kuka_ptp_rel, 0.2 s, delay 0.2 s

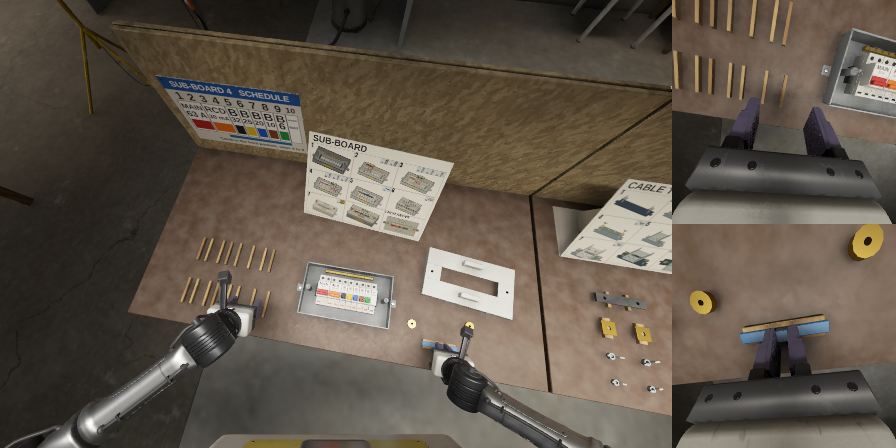R joints -26 52 -47 113 -15 -52 84, 150 -310 30, 36 -6 -93, -17 -99 0, 13. L joints -18 47 -35 135 6 -73 47, 265 234 177, 42 -6 -91, -14 -99 0, 56. Torso joints 647. Base. Head 0 69. Camera 216 0 890, 36 0 -93, 0 -100 0

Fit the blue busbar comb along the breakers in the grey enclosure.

R: PTP_REL {A1 -1.59, A2 2.90, A3 1.09, A4 5.87, A5 1.13, A6 -3.21, A7 -0.07}
R: GRIP(0.3)
L: PTP_REL {A1 0.02, A2 -0.06, A3 -0.03, A4 -0.02, A5 -0.03, A6 -0.02, A7 -0.01}
